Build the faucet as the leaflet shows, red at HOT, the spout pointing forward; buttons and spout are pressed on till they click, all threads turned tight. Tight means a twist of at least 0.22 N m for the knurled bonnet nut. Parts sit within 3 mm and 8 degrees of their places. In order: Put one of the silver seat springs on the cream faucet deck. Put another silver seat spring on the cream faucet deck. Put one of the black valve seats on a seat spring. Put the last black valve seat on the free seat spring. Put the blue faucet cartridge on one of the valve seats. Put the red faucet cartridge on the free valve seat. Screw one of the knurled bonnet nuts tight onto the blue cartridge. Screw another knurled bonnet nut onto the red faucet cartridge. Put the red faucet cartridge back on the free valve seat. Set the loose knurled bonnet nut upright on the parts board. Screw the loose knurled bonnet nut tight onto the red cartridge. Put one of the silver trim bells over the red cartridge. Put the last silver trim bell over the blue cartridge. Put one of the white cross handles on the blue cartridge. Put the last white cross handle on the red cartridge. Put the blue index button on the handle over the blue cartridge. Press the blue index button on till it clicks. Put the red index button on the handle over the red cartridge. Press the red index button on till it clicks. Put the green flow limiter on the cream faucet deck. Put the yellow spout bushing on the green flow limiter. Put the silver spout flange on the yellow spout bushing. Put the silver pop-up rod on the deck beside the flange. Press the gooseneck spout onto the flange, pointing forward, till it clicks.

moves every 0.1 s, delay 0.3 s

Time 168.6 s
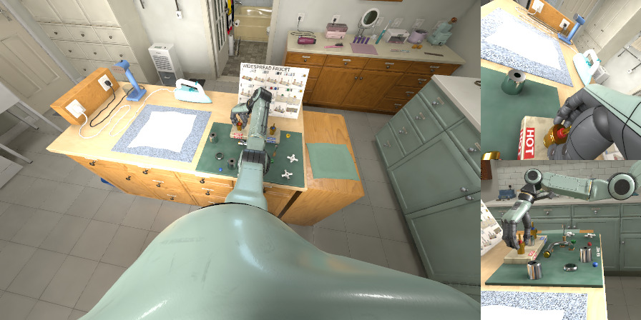C556 R497669427500600500424500565031t519531648i531581649m508580650r486549577e510621327

R500499500501534500500t504526493i498489498m499489496r500501497
R500499501500535500500m499488496r500501497
R500500501500535499500t507525493i498490497r500501497
R500500501500535499500r500501497
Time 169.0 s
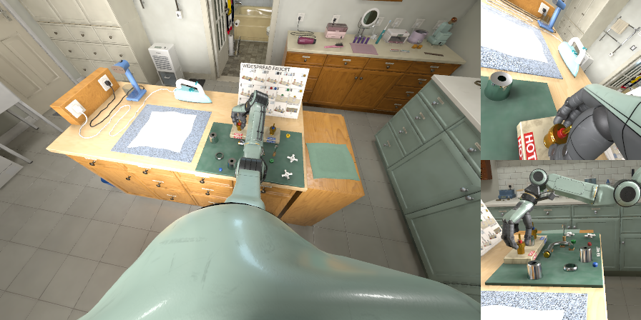C556 R497669427500600500452500588031t517531648i531580650m508581650r486549573e505632319

R500499501500535499500
R501499501500535499500
R501499500500535499500t510525493r500501498
R501499500500536499500
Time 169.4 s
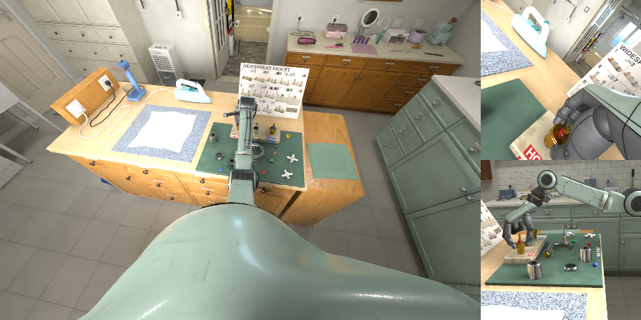C556 R497670427499600500502500600029t515531648i531579649m508580650r486550569e498637315

R501500500500536499500
R501500500500537499500t513525493m500487495
R501500500500538500500
R499499501500536500500
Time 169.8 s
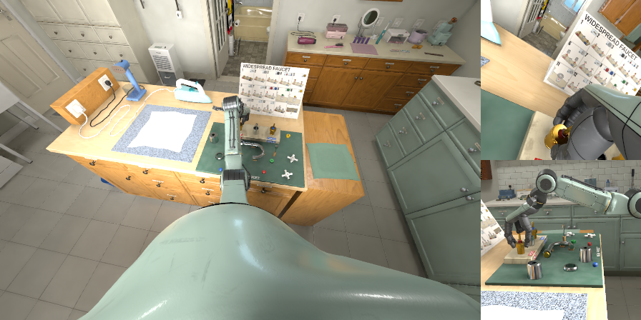C556 R497669427499600500552500585029t514532648i531578649m508581650r486551567e490634317

R499499502500529499500t516526493i497489497m499491496
R498499503500522499500
R498499503499518500500
R499499503500517501500t517525493i498488497m500493498
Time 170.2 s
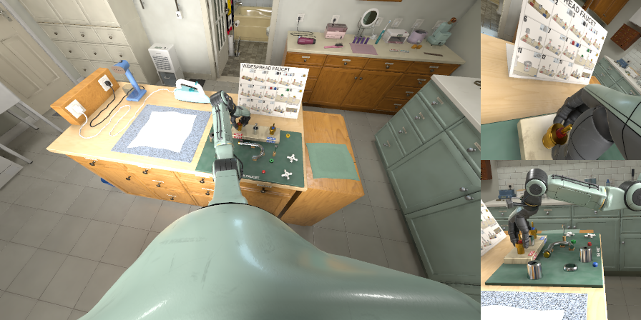C556 R498670427500600500588500547027t513532648i531580649m508576648r486551567e484624326

R499500503500517500500
R499500503500517500500t519526492m500492497
R499500502500513501500
hold
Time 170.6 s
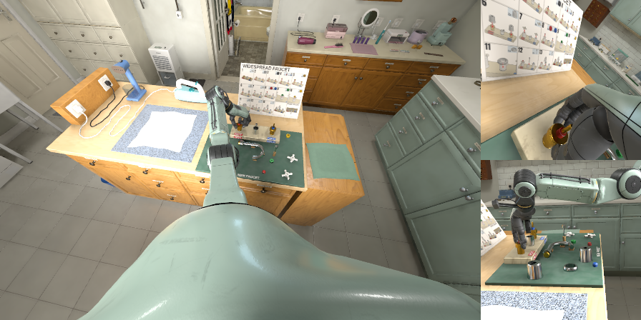C556 R497670427500600500598500522028t512532648i531580649m508578649r486551567e482613333

hold
Rt511525492m499489496
Rt510524493
Rt505512497i499494498m500495498
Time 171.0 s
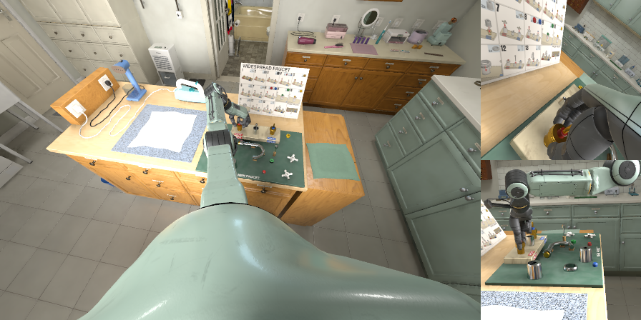C556 R497669427500600500600500508030t521532649i531580650m508580649r486551567e481606336

Rt499500500i500501500m501500500
R501501500t500499500m501501500
Ri500501500
R500501500500501500500t502500500i500501500m500501500
R500500500t502500500i500502500m500502500
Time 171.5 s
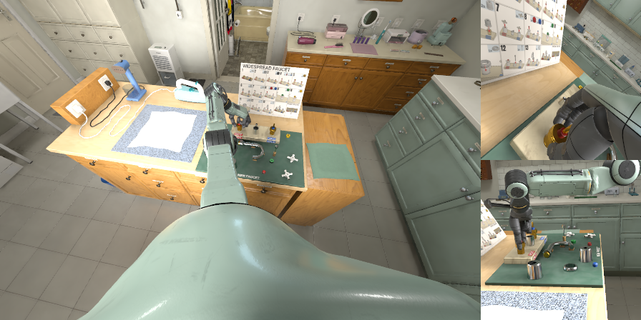C556 R497669427500600500600500508032t520530649i531581650m508581649r486551567e481605336

R500494500t502495500i500505500m500506500r500499501
R500484500t501491499i500509500m500509500r500498506
R498472499500499500500t499490499i499509500m500509500r500499507
R494462497500497500500t498495500r500500508
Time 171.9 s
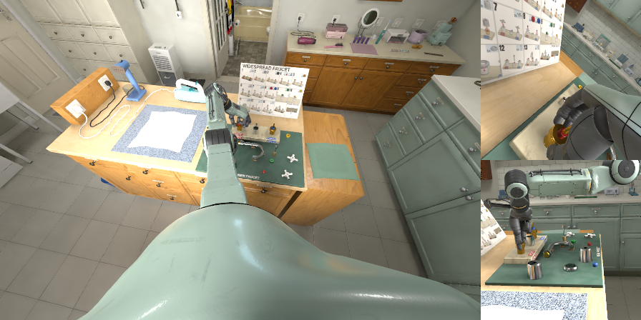C556 R497669427500600500600500507036t521528649i531583650m508582649r486551567e481605336

R484465493499495500500r500499507
R471475488499493500500
R460490484500492500500t500501500r500499503
R456507481500492500500
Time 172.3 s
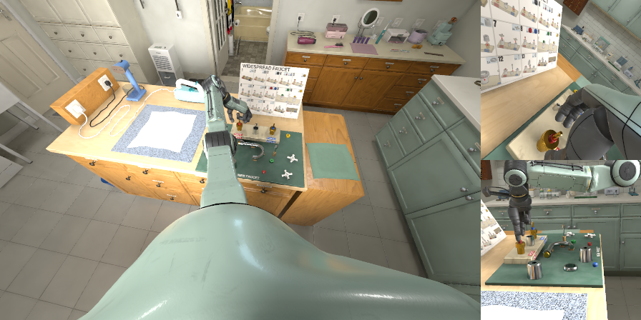C556 R495656427500600501599500510054t520519648i531592650m508592649r486550575e479608334

R455519481499492500500r500500501
R457525482499492500500
R461526484500492500500
R466526486500492500500
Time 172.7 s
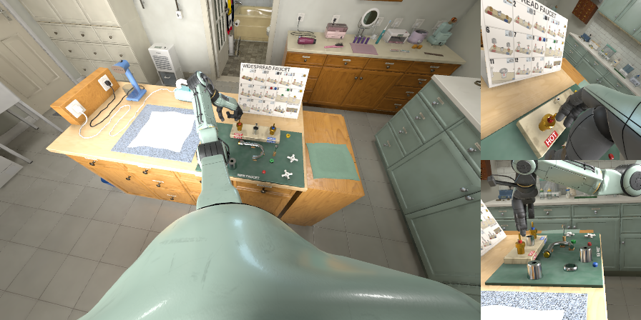C556 R478654419500600501598500522054t520520649i530592650m508592649r486549579e471618327

R474521489500494501500
R483515493499495501500
R491509497
R497506499500499500500
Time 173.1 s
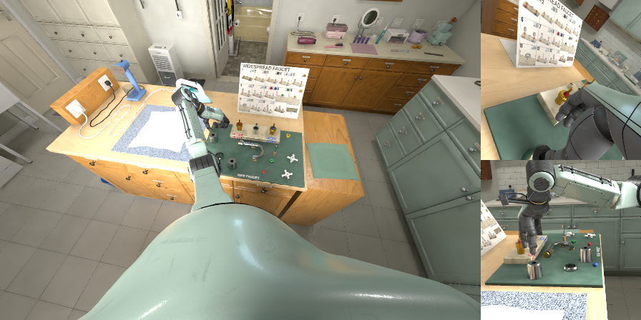C556 R462665413501600500594499533054t520520649i530592650m508592649r486549580e466625319

hold
hold
hold
hold
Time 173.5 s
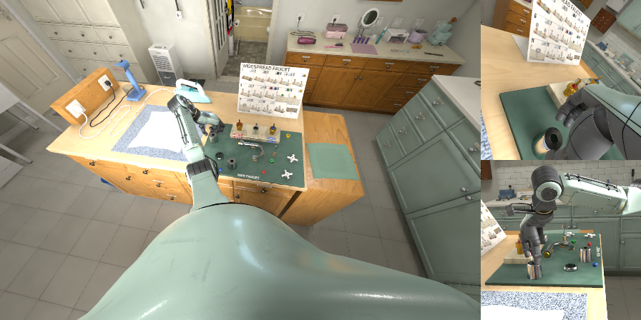C556 R458669411500600500593500537054t520520649i530592650m508592649r486549580e465626318

R501508500
R501515499
R500517499
R499514500
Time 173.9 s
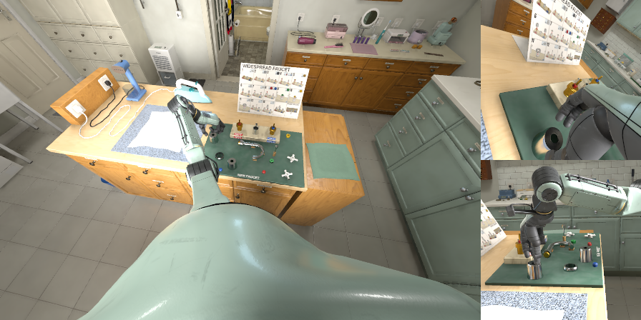C556 R458670411500600500593500537054t520520649i530592650m508592649r486549580e465626318

R500509500
hold
hold
hold
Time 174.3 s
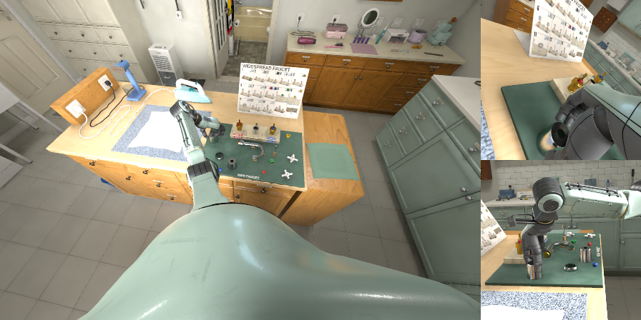C556 R458676411500600500593500537054t520520649i530592650m508592649r486549580e465627317

Rt500503500i500497500m500497500
Rt500505500i500496500m500496500
Ri500496500m500496500
Rt500504500i500496500m500496500
Rt500504500i500496500m500496500
Ri500496500m500496500
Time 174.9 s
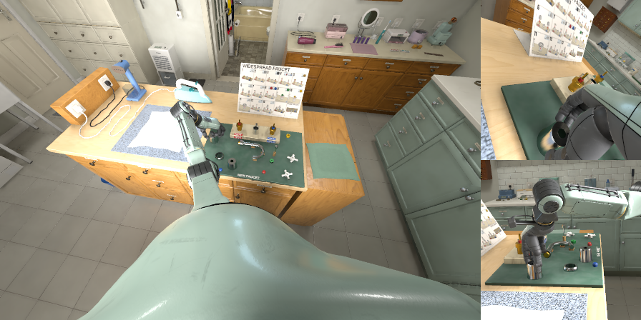C556 R459676411500600500593500537048t520523649i530590650m508589649r486549580e465627317

Rt500501500i500499500m501500500
Rt500507498i500498499m500498499r500500498
Rt501514497i500495499m500495498r500500496
Rt501515497i499494499m500494498
R501496501i499493499m500493498r500500496
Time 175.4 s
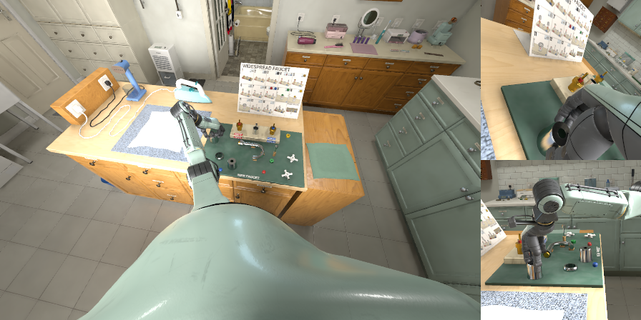C556 R459676411500600500593500537043t520524649i531587650m508587650r486549580e465627317

R504488502t501514498i499492499r500500497
R511479504r500500497
R518472507r500501497
R525469510
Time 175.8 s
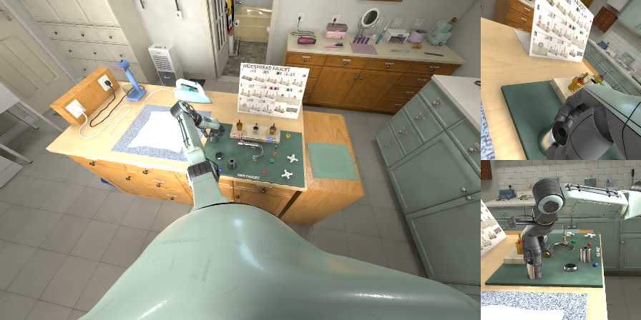C556 R459675411500600500593500537041t520527648i531586650m508586649r486549575e466627317

R531468513t501514497r500501497
R533469514
R534469515r500501497
R536471515
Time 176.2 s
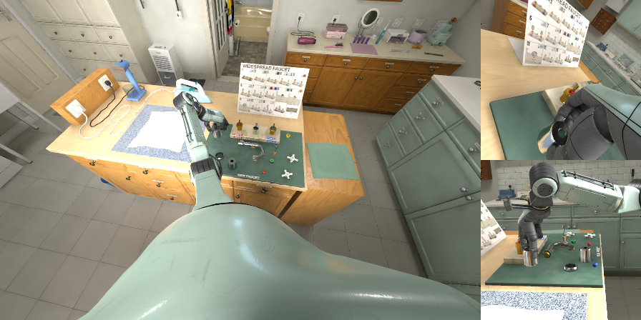C556 R468663415500600500593500537041t520527649i531586650m508586649r486550571e470624321

R537474515
R536478514
R533484513
R525494511
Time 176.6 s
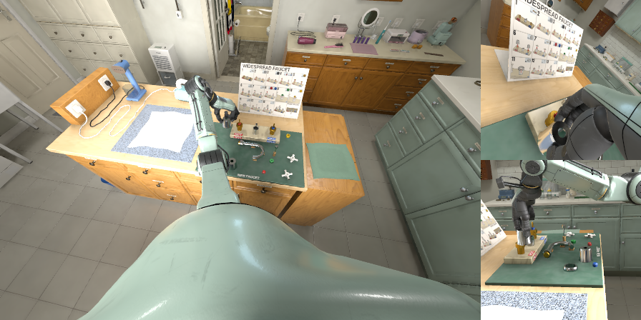C556 R483650422500600500593500537041t520527649i531586650m508586649r486551568e477618328

R515503507
R507507502r500501499
R502506500
hold
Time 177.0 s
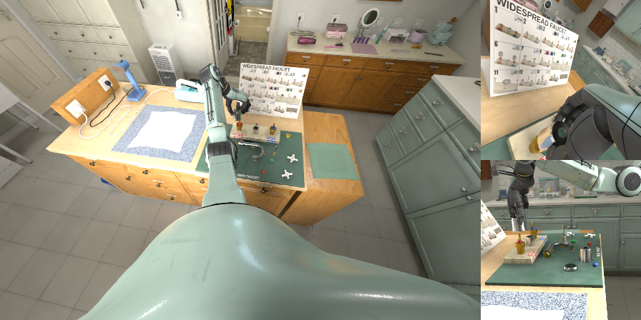C556 R496645427500600500593500537041t520527649i531586650m508586649r486551568e482614331

hold
R500500500
hold
hold
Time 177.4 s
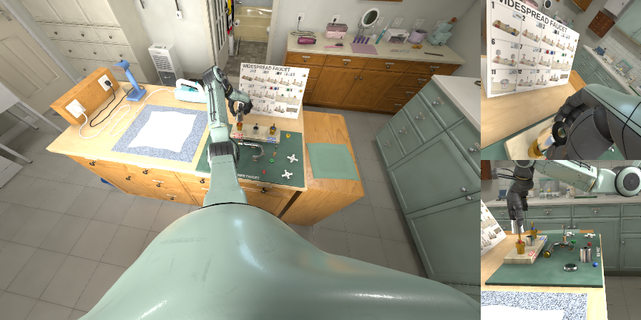C556 R497647427500600500593500537041t520527649i531586650m508586649r486552567e483615331

R499502499
R499505499
R499510499
R499514500
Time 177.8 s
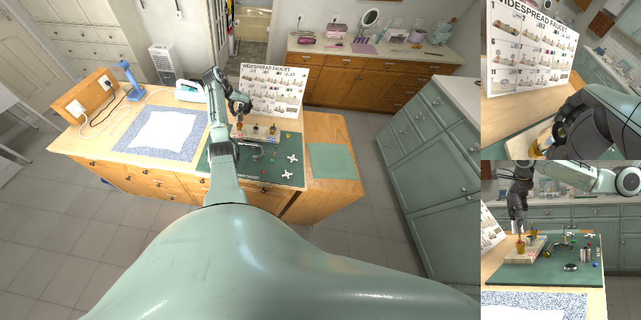C556 R497647427500600500593500537041t520527649i531586650m508586649r486552567e483616331

R500520500
R500525500
R500526500
R500523500
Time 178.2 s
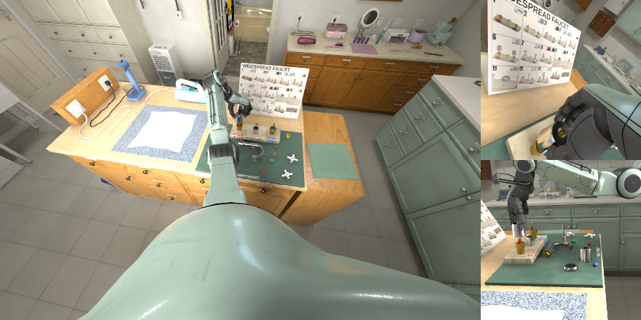C556 R497653427500600500593500537041t520527649i531586650m508586649r486552567e483617330

R500519499
R500515499
R500510500
R500507500
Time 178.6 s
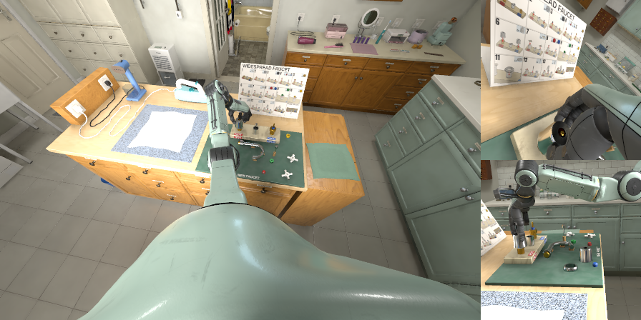C556 R497664427500600500593500536041t520527649i531586650m508586649r486552567e483620328

R500505500
R500505500t503514497
hold
hold
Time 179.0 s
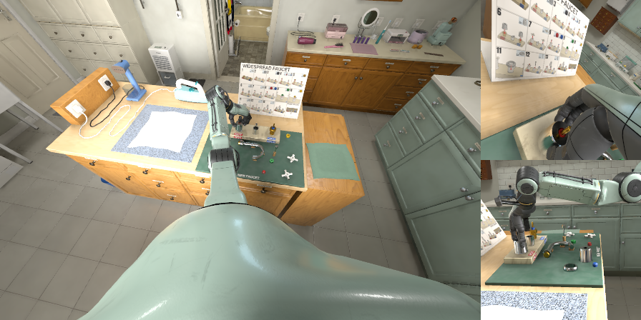C556 R497668427500600500593500537041t519527648i531586650m508586649r486552567e483621328

R500501500t501511498i499494499m500495499
Rt500504500i500498500m500498500
R500501500t499500500i500501500m500501500
Rt500499500
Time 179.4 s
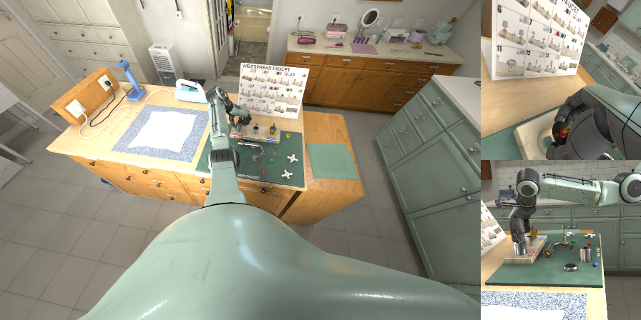C556 R497669427500600500593500537041t521527648i531586650m508586649r486552567e483621328

Ri500501500m500501500
R500498500t500499500i500501500m500501500
R500489500500499500500t500497500i500503500m500503500
R499479498500498500500t500495500i500505500m500505500r500499503
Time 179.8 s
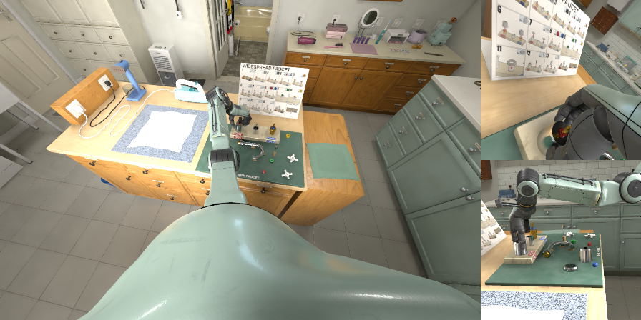C556 R497669427500600500593500537044t520525649i531587650m508587649r486552567e483621327

R499471491500496500500i500504500r500499506
R498467484500494500500t500498500m500502500r500499506
R496473477500492500500r500499507
R495485470499491500500r500499506
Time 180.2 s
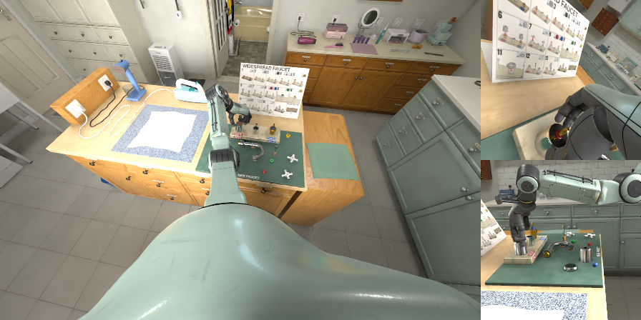C556 R497663426500600500592500539051t520521649i531591650m508591649r486551569e483622326

R495492466499491500500r500498505
R494497462499490500500r500499503
R493504457499490500500r500499502
R493510453499489500500
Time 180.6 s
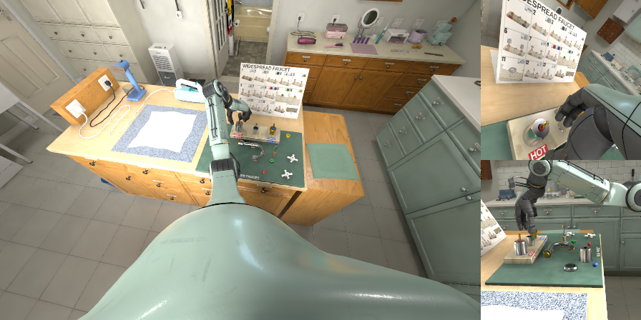C556 R495653415500600501587500550054t520520649i531592650m508592649r487550577e484633318

R493514450499488500500
R492517448499488500500
R492520449499488500500
R493522451499488500500
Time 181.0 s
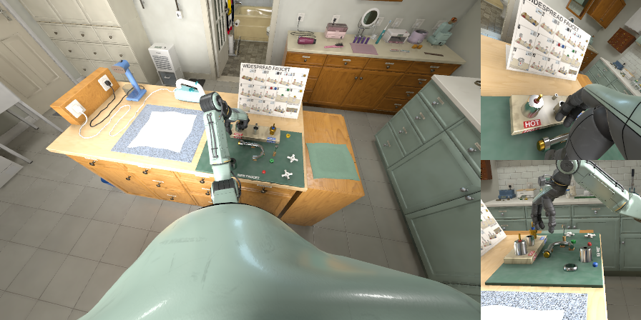C556 R492655396500600501577499563053t520520649i531592650m508592649r487548580e485647300

R493522455499488500500
R494518463499489500500
R497512476499491500500
R498508488499494500500
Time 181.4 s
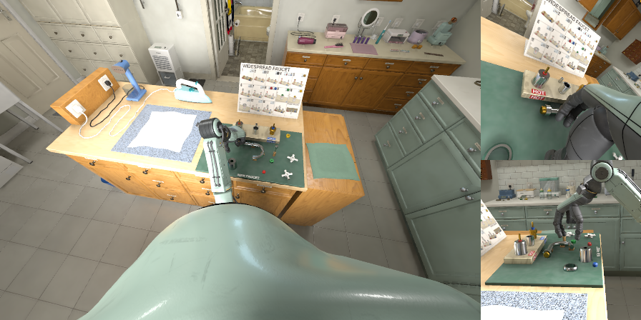C556 R489663374500600501564499576053t520520649i531592650m508592649r487548580e489659278

R499505496
R500504499
hold
hold
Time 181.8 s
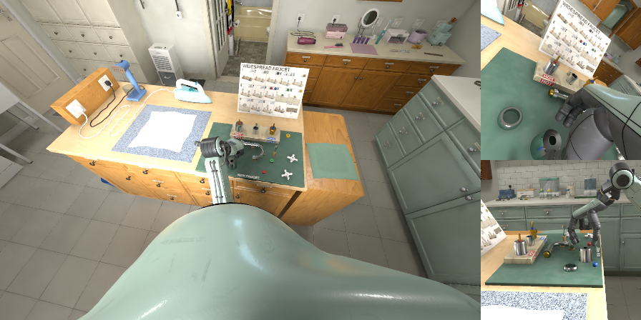C556 R487668365500600501555499584053t520520649i531592650m508592649r487548580e491662269

hold
R500508500
R500515500
R500517500
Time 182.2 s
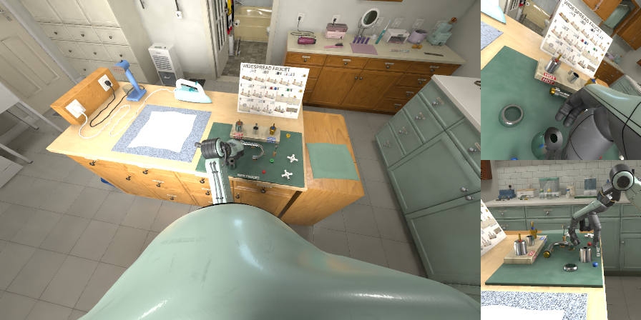C556 R488669365500600500555500583053t520520649i531592650m508592649r487548580e491662269

R500514500
R500508500
hold
R500500500
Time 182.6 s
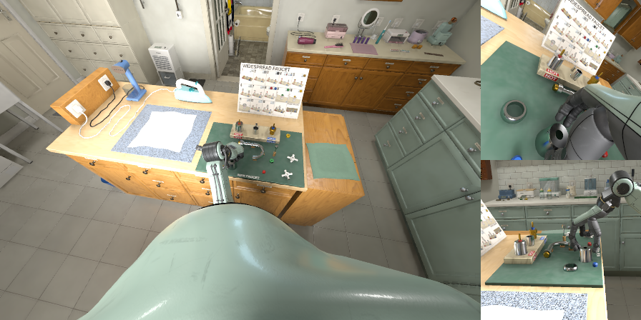C556 R488675365500600500555500583053t520520649i531592650m508592649r487548580e492663266

hold
Rt500502500i500498500m500499500
Rt500505500i500495500m500496500
Ri500495500
Rt499505500i500494500m500496500
Rt499504500i500494500m500496500
